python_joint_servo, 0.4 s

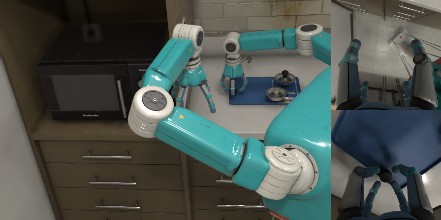R joints 71 51 -72 61 89 -81 -98, 576 -366 31, -1 0 -100, -51 86 0, 38, tips 0 -26 123, 26 0 123, 0 26 123, -26 0 123. L joints 108 48 -70 98 -65 98 -14, 405 108 304, 0 0 -100, 0 -100 0, 126, tips 0 73 123, 73 0 123, 0 -73 123, -73 0 123. Torso joints 495. Base. Camera -323 985 1073, 57 -59 -57, -76 -64 -9
right.servo_j([1.242, 0.899, -1.257, 1.059, 1.545, -1.420, -1.702])
right.gripper.move(0.038)
right.move_thumb(0.000, -0.026, 0.123)
right.move_index(0.026, 0.000, 0.123)
right.move_middle(0.000, 0.026, 0.123)
right.move_ring(-0.026, 0.000, 0.123)
left.servo_j([1.878, 0.837, -1.230, 1.714, -1.139, 1.714, -0.244])
left.gripper.move(0.126)
left.move_thumb(0.000, 0.073, 0.123)
left.move_index(0.073, 0.000, 0.123)
left.move_middle(0.000, -0.073, 0.123)
left.move_ring(-0.073, 0.000, 0.123)
torso.move(0.495)
base.move(0.000, 0.000, 0.000)

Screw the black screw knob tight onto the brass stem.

right.servo_j([1.239, 0.893, -1.272, 1.049, 1.551, -1.404, -1.707])
right.gripper.move(0.023)
right.move_thumb(0.000, -0.017, 0.123)
right.move_index(0.018, 0.000, 0.123)
right.move_middle(0.000, 0.018, 0.123)
right.move_ring(-0.018, 0.000, 0.123)
left.servo_j([1.872, 0.837, -1.233, 1.722, -1.144, 1.707, -0.242])
torso.move(0.499)
